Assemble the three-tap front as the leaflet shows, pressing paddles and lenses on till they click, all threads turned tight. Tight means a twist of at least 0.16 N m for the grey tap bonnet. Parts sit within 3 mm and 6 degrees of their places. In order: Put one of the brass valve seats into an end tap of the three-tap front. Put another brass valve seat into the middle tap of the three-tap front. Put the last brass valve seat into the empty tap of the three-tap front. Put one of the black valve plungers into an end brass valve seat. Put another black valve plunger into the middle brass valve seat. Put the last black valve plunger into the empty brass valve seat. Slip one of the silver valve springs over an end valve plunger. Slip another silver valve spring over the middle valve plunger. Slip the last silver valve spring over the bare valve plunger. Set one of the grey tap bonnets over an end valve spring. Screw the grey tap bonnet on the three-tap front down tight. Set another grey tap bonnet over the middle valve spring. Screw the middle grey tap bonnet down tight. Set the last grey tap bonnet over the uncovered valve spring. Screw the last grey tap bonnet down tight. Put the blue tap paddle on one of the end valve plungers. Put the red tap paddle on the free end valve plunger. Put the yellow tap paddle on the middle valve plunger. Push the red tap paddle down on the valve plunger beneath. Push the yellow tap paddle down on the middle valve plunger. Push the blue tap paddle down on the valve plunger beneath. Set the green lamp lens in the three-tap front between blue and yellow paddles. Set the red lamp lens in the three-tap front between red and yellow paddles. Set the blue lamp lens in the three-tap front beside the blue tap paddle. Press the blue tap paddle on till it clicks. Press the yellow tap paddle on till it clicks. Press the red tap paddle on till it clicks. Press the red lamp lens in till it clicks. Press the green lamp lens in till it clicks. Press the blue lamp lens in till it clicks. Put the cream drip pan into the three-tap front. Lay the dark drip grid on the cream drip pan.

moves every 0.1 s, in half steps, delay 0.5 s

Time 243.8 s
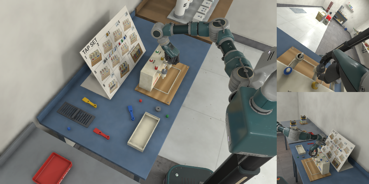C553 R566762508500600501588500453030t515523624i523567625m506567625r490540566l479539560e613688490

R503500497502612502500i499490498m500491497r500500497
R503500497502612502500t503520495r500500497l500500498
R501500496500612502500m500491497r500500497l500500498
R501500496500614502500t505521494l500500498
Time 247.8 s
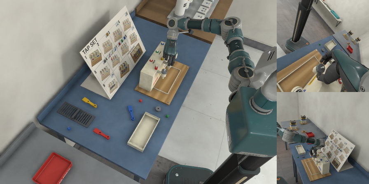C553 R566762508499600500508500400039t516520624i524574625m506573625r490540566l478539559e621686490

R502498498502472498500t500505500i500495500
Rt500505500i500495500m500495500
R502500498500502500500t501500500i500495500m500495500
R503500497500508500500t500499500i500495500m500499500
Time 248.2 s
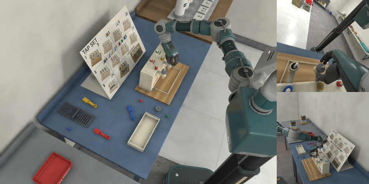C553 R566762508499600500570501428039t516520624i524574625m506573625r490540566l478539559e614687490

R503500497500518500500t501507498i499498499m500498499
R500502498502552500500t502517496i499495498m500495498r500500497l501501498
R500502498502586500500t503524493i498492497m500491496
R503500497500604502500i498490498r500500497l501501497
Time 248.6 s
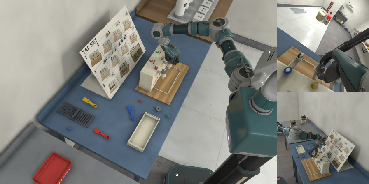C553 R566762508500600501588500453029t515524625i524568625m506568625r490540566l478539559e613687490

R503500497500610502500i498490497m499491497r500500497
R503500497500614500500r500500497l500500498
R503500497500614500500t504521494r500500497l500500498
R503500497502614502500r500500497l500500498
